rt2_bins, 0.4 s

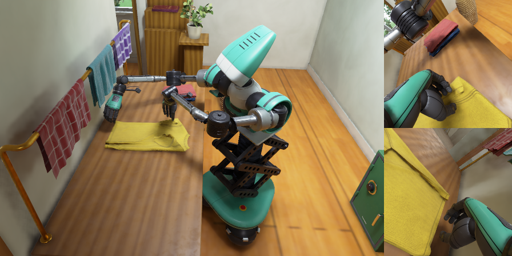R 677 -377 864, 27 -4 -96, 56 82 12, 25, tips 15 27 124, 21 67 125, 4 67 126, -13 67 122, -28 70 110. L 386 -232 866, 5 9 -99, 44 89 10, 25, tips 15 -27 124, 21 -67 125, 4 -67 126, -13 -67 122, -28 -70 109. Base. Camera 994 914 1737, -44 -68 -59, -85 53 2

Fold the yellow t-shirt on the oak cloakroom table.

0 120 115 117 118 138 130 188 128 128 128 128 128 128 128 128 128 128 128 128 128 128 128 115 112 116 118 135 122 188 128 128 128 128 128 128 128 128 128 128 128 128 128 128 128 128 128 128
